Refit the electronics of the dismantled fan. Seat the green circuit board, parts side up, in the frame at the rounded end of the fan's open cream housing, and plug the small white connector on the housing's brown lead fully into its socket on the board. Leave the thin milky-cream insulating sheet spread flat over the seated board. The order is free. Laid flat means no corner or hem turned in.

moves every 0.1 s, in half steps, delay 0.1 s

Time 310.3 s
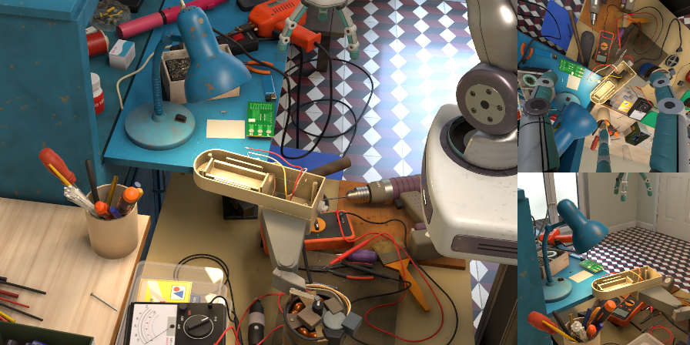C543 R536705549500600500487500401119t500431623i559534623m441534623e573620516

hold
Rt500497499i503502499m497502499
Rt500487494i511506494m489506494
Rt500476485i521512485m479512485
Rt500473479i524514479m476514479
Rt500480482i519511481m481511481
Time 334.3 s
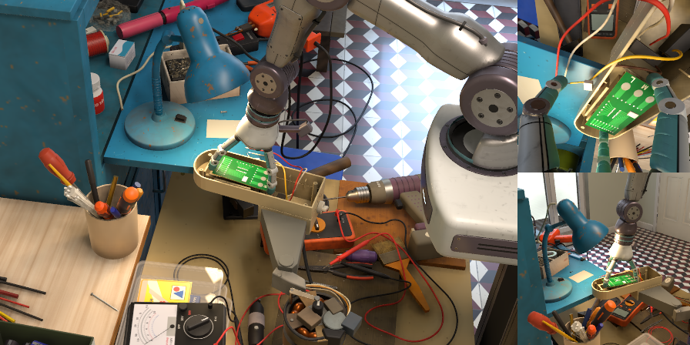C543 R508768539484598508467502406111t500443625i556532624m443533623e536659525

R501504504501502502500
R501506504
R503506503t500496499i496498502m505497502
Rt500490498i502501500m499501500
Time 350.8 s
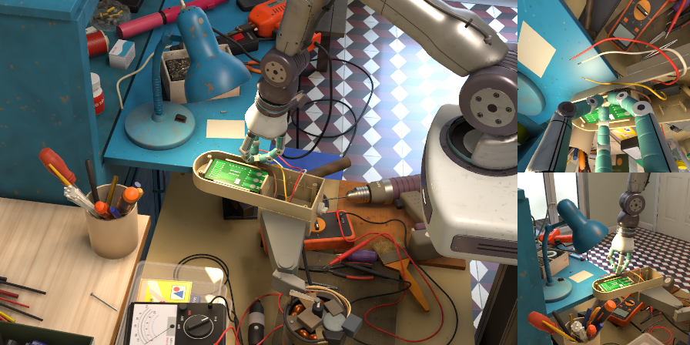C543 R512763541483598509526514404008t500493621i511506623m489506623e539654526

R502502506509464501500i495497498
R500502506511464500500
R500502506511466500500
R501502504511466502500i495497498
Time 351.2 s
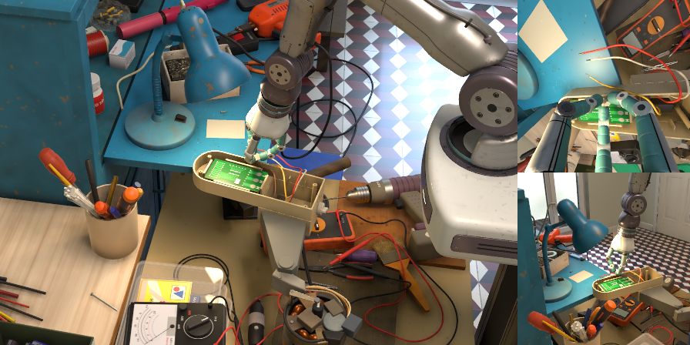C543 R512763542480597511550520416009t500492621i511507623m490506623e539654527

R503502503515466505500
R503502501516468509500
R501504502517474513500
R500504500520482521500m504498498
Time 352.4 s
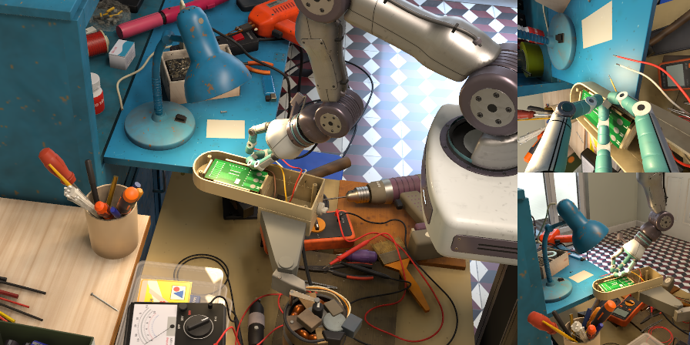C543 R510764542440573534555568452008t500492621i511507623m490506623e535667529

hold
Rt500499500i496498498m503498498
Rt500496501i499500499m500500499
Rt500492502i503502500m496502500
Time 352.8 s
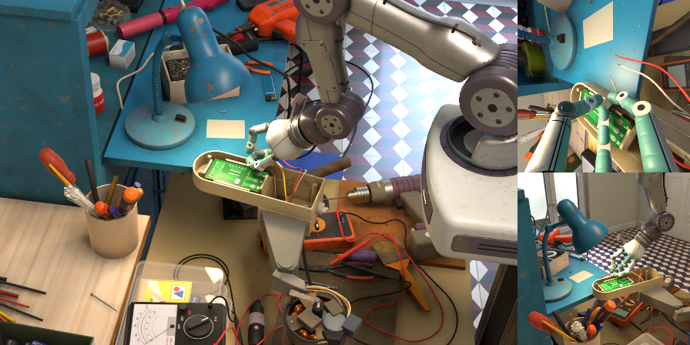C543 R510764542440572534555568452009t500491621i511507623m490506623e535668529

Rt500492501i504502500m495503500
Ri504502500
hold
R504498499503500508500
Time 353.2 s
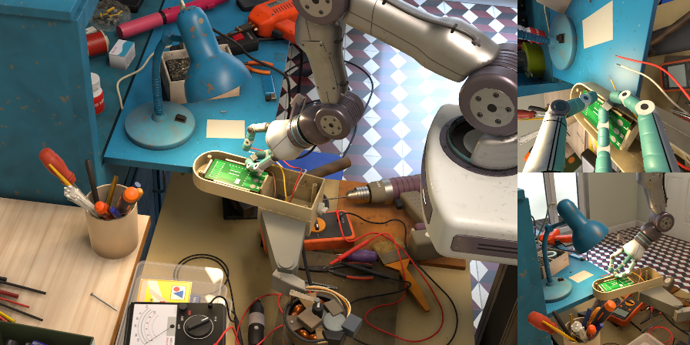C543 R510765542440572534555568451020t500483623i515508623m486508623e535668529

R506498498508500516500
R506500498512500521500
R504500499512500523500
R506500498513500525500i499500500
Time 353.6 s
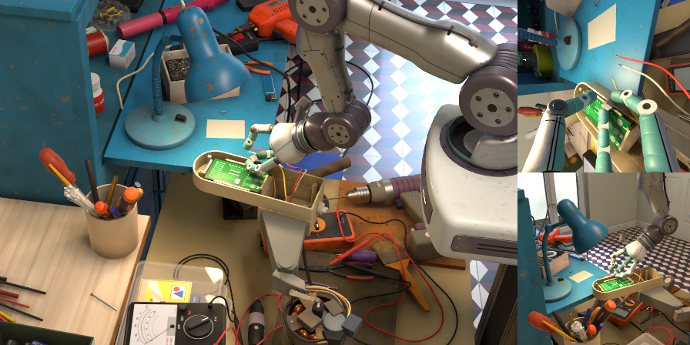C543 R511764542433565537548575455022t500482623i516509623m484509623e534673530

R506498498513500525500
R506498498511500519500
hold
hold
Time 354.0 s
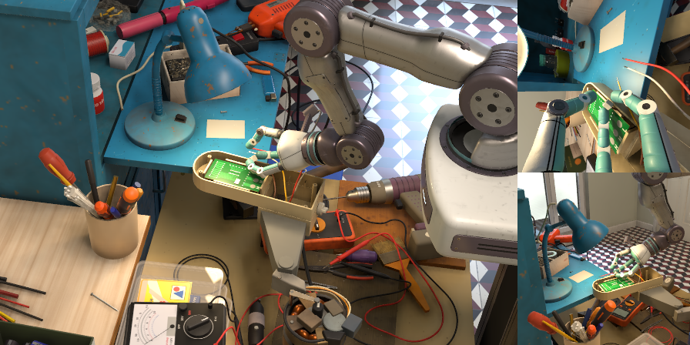C543 R511764542424550542535586462022t500482623i515509623m484509623e533684530

hold
hold
R501498497
R500496494498498501500
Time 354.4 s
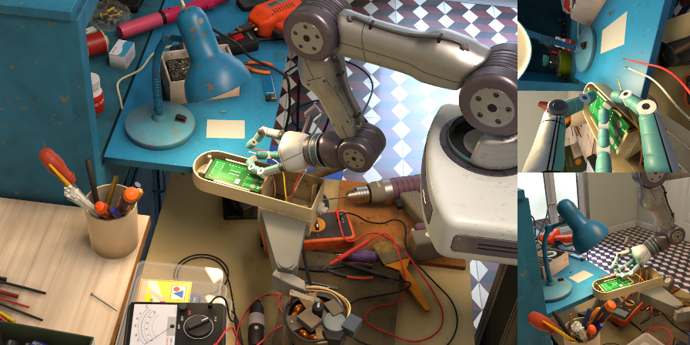C543 R511764542424549543534586462022t500482623i515509623m484509623e533685530

R499496492
R499496492498498501500
R500496494
R500496494497498499500
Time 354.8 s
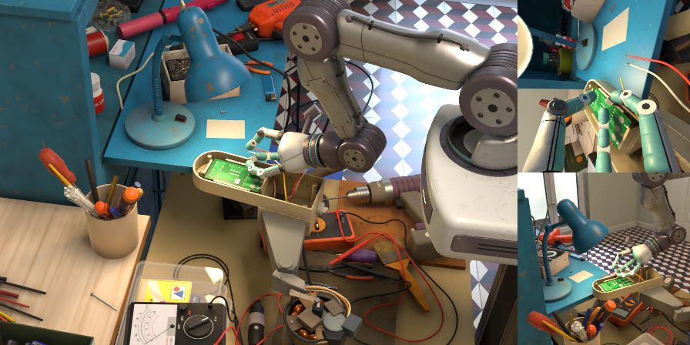C543 R511763540423549541534586462022t500482623i515509623m484509623e532685529

R498496494
R497498497497500497500
R499498496
R498498494497500499500
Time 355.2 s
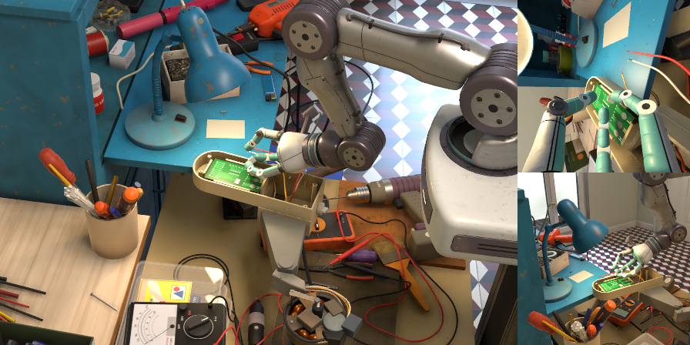C543 R511762539423551540536585461022t500482623i515509623m484509623e532683528

hold
hold
R500500500500500500500
hold
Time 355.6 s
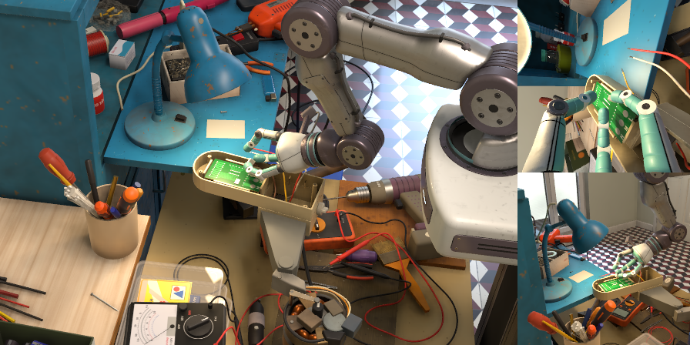C543 R510762538424551539536584460022t500482623i515509623m484509623e532682528

hold
hold
hold
R502498506499500498500
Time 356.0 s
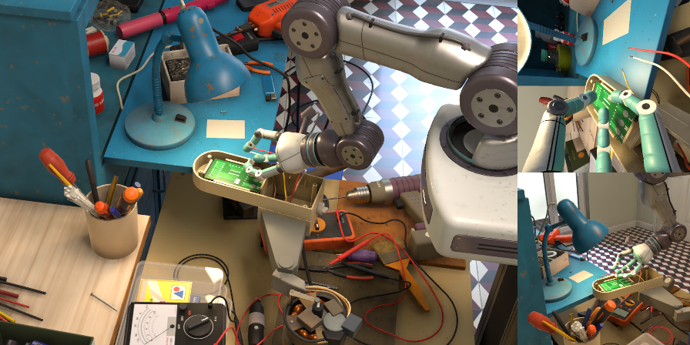C543 R510762538424551539536584460022t500482623i515509623m484509623e532682528

R501498510501502496500
R498500513501502496500
R496502514501502496500
R494502513498502494500
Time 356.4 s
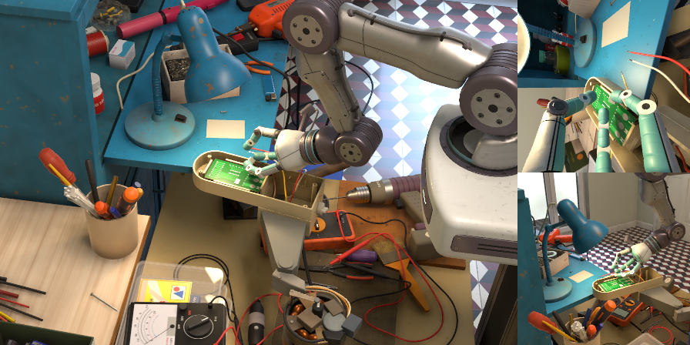C543 R510762540425553539538583460022t500482623i515509623m484509623e532680528

R493500511498500494500
R496500506
hold
hold
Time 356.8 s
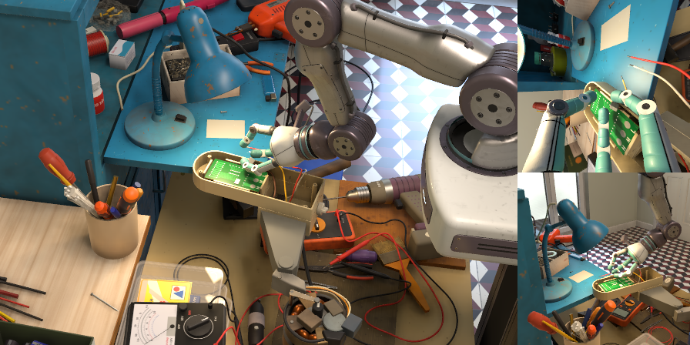C543 R509763542427556539540582459022t500482623i515509623m484509623e533678529

R501504502t500496500i504502500m497502500
R500510500
R503512501
R504510501
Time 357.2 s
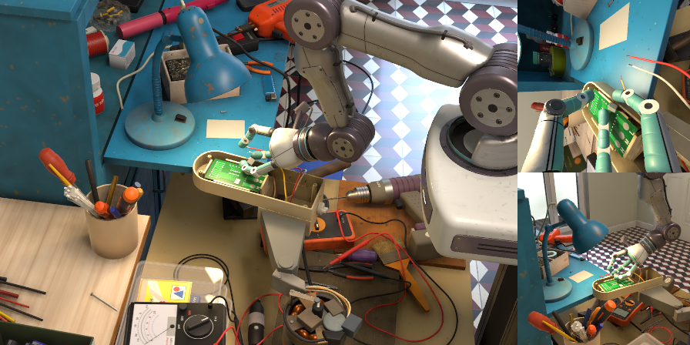C543 R508764542427556539541582459028t500479623i518510623m482510623e533679529

hold
R503502501500500500500
R503500501
hold
hold
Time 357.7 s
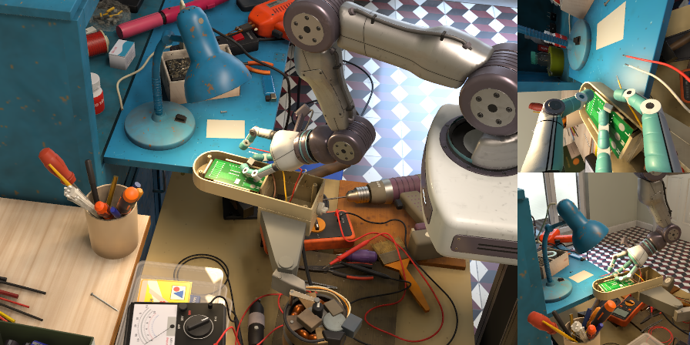C543 R509765542427556540541582459030t500478623i519511623m481511623e532681529

hold
R503498503
R506498506502502499500
R506498506
R505496507
R504494505
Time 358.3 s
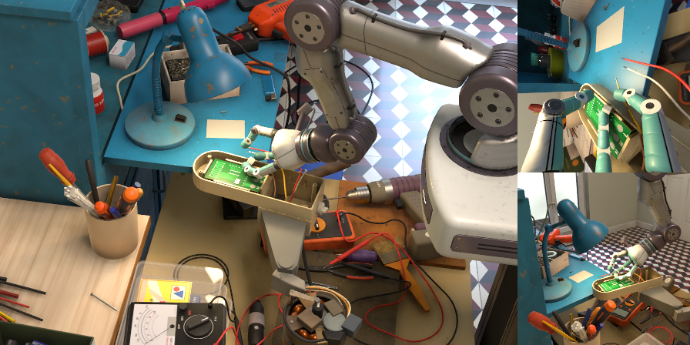C543 R510765543428556540541582459030t500478623i519511623m481511623e533680530

R504494505502500499500
R504494505
R504494505
hold
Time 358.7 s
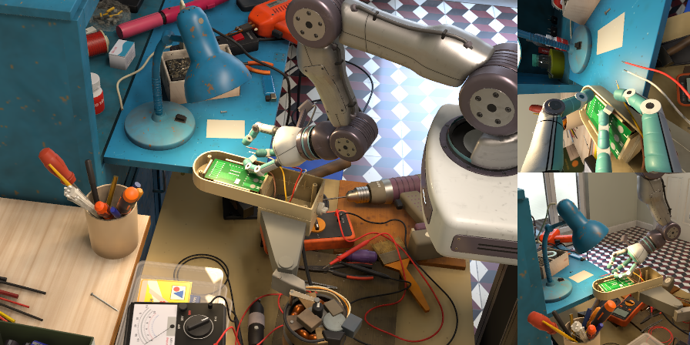C543 R510764544428556541541582460030t500478623i519511623m481511623e533679531

R503500503500500500500
hold
R501500502
hold
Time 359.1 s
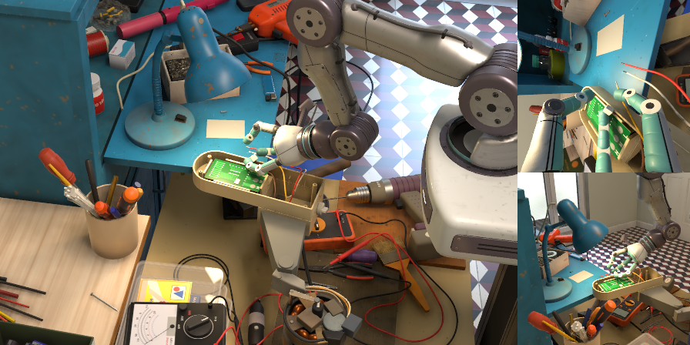C543 R511764544428556541541582460030t500478623i519511623m481511623e534679531

Ri499499500
R502498499t500503499i495497498m504498498
R501498497t500499500i499500500m500500501
R501500497t500502500i496498499m504498499
